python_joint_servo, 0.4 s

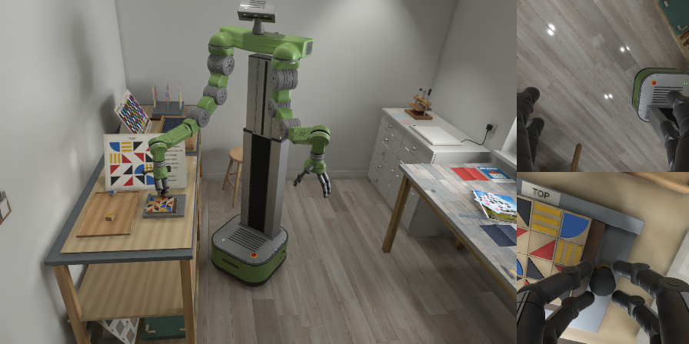R joints -2 18 30 38 147 104 -90, 586 -180 63, 0 0 -100, -51 -86 0, 20, tips 19 -17 147, 18 18 146, -18 17 147, -18 -17 146. L joints 52 -11 73 52 117 151 156, 346 533 244, 0 0 -100, 0 -100 0, 126, tips 18 74 147, 18 -74 147, -18 -74 147, -18 74 147. Torso joints 832. Base. Camera 1626 1038 1094, -74 -45 -50, -55 83 5
right.servo_j([-0.033, 0.321, 0.516, 0.665, 2.571, 1.814, -1.570])
right.gripper.move(0.020)
right.move_thumb(0.019, -0.017, 0.147)
right.move_index(0.018, 0.018, 0.146)
right.move_middle(-0.018, 0.017, 0.147)
right.move_ring(-0.018, -0.017, 0.146)
left.servo_j([0.902, -0.195, 1.276, 0.906, 2.049, 2.635, 2.718])
left.gripper.move(0.126)
left.move_thumb(0.018, 0.074, 0.147)
left.move_index(0.018, -0.074, 0.147)
left.move_middle(-0.018, -0.074, 0.147)
left.move_ring(-0.018, 0.074, 0.147)
torso.move(0.832)
base.move(0.000, 0.000, 0.000)

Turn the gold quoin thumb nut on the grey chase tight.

right.servo_j([-0.032, 0.311, 0.564, 0.587, 2.599, 1.756, -2.415])
right.gripper.move(0.006)
right.move_thumb(0.019, -0.010, 0.147)
right.move_index(0.018, 0.011, 0.146)
right.move_middle(-0.018, 0.011, 0.147)
right.move_ring(-0.018, -0.011, 0.146)
left.servo_j([0.902, -0.194, 1.262, 0.915, 2.057, 2.625, 2.726])
torso.move(0.835)
